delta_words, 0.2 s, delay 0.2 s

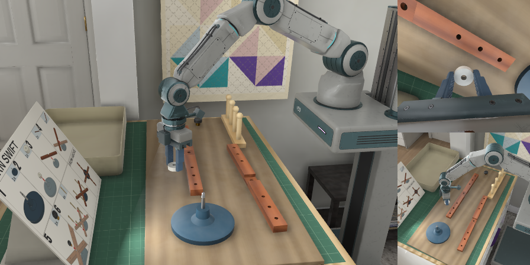R -65 548 1012, -1 100 -1, 64 0 -77, 37. Base. Camera 1418, 1 40 92, 100 -1 0

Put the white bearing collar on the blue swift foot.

R right 22 up 29 near 54 ccw 16 close 10 B500500500
